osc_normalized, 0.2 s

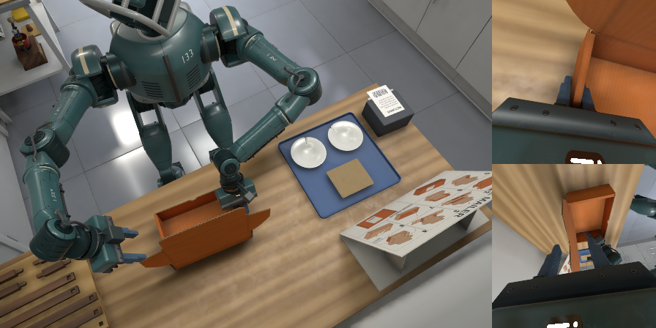R 598 -213 275, -1 48 -88, -100 -7 -3, 50. L 538 65 22, 49 2 -87, 5 -100 0, 13. Base. Camera 910 -34 1121, -44 14 -89, 36 93 -3

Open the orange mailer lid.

[0.032, 0.279, -0.031, 0.015, 0.019, -0.021, 0.08, 0.000, 0.000, 0.000, 0.000, 0.000, 0.000, 0.75, 0.000, 0.000, 0.000]
